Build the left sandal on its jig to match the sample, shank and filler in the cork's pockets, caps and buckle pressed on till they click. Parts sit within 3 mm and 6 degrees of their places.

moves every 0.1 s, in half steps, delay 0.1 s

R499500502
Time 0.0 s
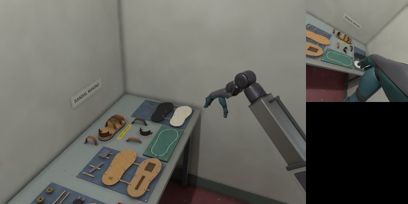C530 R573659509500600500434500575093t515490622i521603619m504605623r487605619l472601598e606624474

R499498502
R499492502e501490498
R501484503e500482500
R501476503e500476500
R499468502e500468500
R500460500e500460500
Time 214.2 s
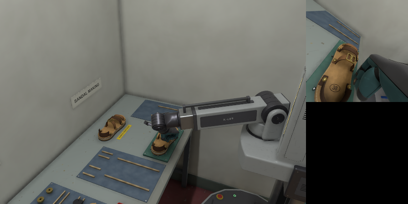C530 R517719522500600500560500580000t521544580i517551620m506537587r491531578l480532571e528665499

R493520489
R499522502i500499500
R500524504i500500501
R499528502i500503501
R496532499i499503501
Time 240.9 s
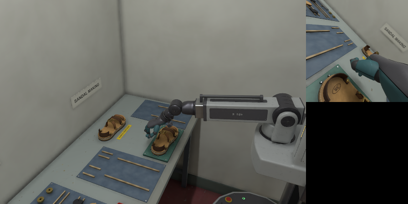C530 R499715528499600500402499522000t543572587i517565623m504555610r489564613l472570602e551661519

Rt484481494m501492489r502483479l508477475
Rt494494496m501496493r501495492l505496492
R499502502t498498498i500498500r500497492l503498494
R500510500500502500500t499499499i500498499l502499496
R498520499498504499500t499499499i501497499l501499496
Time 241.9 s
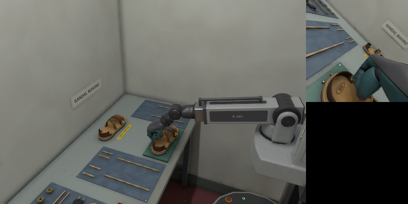C530 R498722527500600500403500525000t522545580i518549619m506536587r491531578l480532571e550667518

R499524502
R501524503i500499500
R501526503i500501500
hold
R504526501
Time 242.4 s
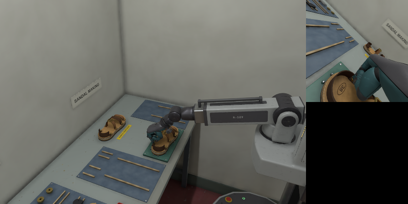C530 R498724528498600500403498525000t522545580i518548619m506536587r491531578l480532571e550669518

Ri499503501
Ri499504501
R504522500
R504506500i499505502
R504490501
R502488501i499504501
R501492503i500502501
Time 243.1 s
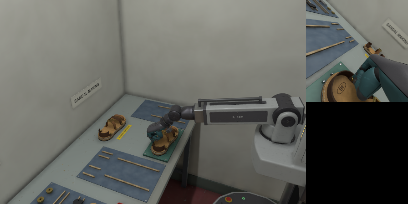C530 R498722527499600500403499525000t522545580i517551620m506536587r491531578l480532571e550668518

Ri500499500
Ri500497499
R499496502
R499478502500502500500
R500458504500504500500
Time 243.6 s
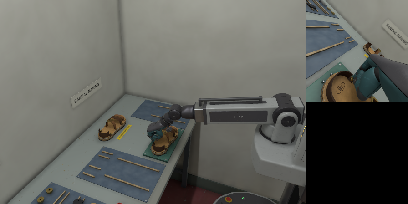C530 R498720528500600500403500525000t522545580i518550619m506536587r491531578l480532571e550665518

R506436519500506500500
R512422541499510497500
R519422565499512497500
R521426581500512500500
R524436584500512500500
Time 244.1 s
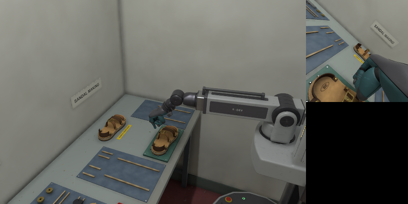C530 R503699540500600500406500534000t522545580i518550619m506536587r491531578l480532571e554649526

R524446579500510500500
R517460564500508500500
R511472545500506500500
R504488523
R501496509
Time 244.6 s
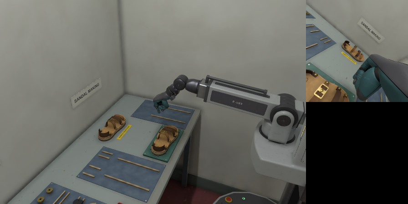C530 R507689555500600499409500540000t522545580i518550619m506536587r491531578l480532571e557641536

R499500502
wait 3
Rt499500502i500503501m500500501
Rt498498514i499516504m499506511r500501506l500500501
Rt496479535i500535504m498521526r498511526l499505514
Rt494458539i502541501m497552534r497534541l495525531
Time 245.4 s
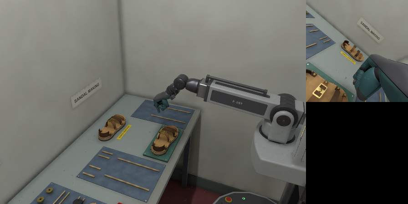C530 R507689555500600499409500540000t521545588i517558622m506538593r491532581l480532571e557641536

Rt495448528i504537497m498560526r493561536l490552531
Rt497463510i504524495m500548511r495557519l492563515
Rt499479501m500526501r500540503l497542502
Rr503521497l500523493
Rm500503499l501509495
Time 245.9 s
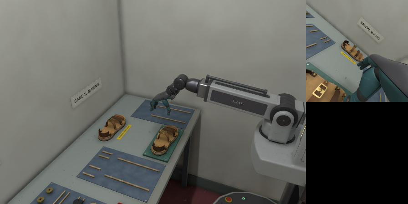C530 R507689555500600499409500540093t515493622i521602619m504602624r485595622l471593603e557641536

hold
Rr500502499
hold
hold
hold
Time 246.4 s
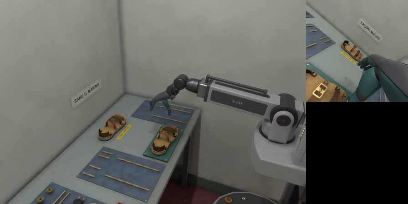C530 R507689555500600499409500540093t515490622i521604619m504605623r487605619l472602598e557641536

hold
hold
hold
hold
hold
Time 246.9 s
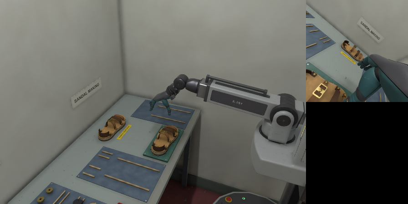C530 R507689555500600499409500540093t515490622i521604619m504605623r487605619l472602598e557641536

done
